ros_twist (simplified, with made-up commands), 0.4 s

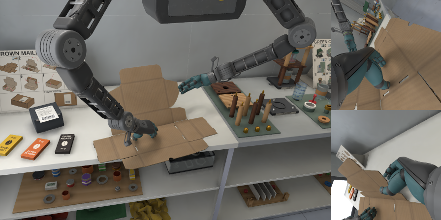R 146 -74 146, -22 94 -25, 87 6 -50, 34, tips 15 23 124, 21 72 126, 4 72 125, -12 73 122. L -10 176 14, 44 -5 -90, -3 100 -7, 58, tips 6 -13 123, 16 -87 125, 4 -84 125, -12 -85 122. Base. Camera -872 456 762, 77 -33 -55, -37 -93 5

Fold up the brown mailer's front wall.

right_twist: {linear: {x: -0.097, y: -0.052, z: 0.012}, angular: {x: -0.56, y: -0.09, z: 0.86}}
right_gripper: {position: 0.035}
right_thumb: {thumb_x: 0.000, thumb_y: 0.000, thumb_z: 0.000}
right_index: {index_x: 0.000, index_y: 0.000, index_z: 0.000}
right_middle: {middle_x: 0.000, middle_y: 0.000, middle_z: 0.000}
right_ring: {ring_x: 0.000, ring_y: 0.000, ring_z: 0.000}
left_twist: {linear: {x: 0.000, y: -0.001, z: 0.003}, angular: {x: 0.03, y: 0.48, z: -0.04}}
left_gripper: {position: 0.059}
left_thumb: {thumb_x: 0.000, thumb_y: 0.000, thumb_z: 0.000}
left_index: {index_x: 0.000, index_y: 0.000, index_z: 0.000}
left_middle: {middle_x: 0.000, middle_y: 0.000, middle_z: 0.000}
left_ring: {ring_x: 0.000, ring_y: 0.000, ring_z: 0.000}
cmd_vel: {linear: {x: 0.000, y: 0.000}, angular: {z: 0.000}}
